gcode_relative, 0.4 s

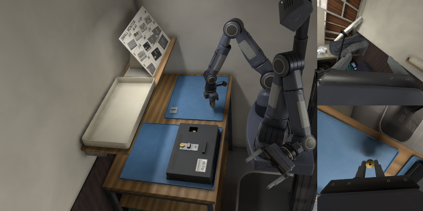R 397 -246 61, 0 0 -100, -49 87 0, 25. L 115 467 372, 73 68 -7, 66 -66 35, 110. Base. Camera 140 1203 1370, 30 -70 -65, -95 -25 -17

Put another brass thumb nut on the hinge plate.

T1 G91 G1 X16.3 Y87.4 Z19.3 A0.0 B0.0 C0.0 S0.0
T2 G91 G1 X0.0 Y0.4 Z-0.1
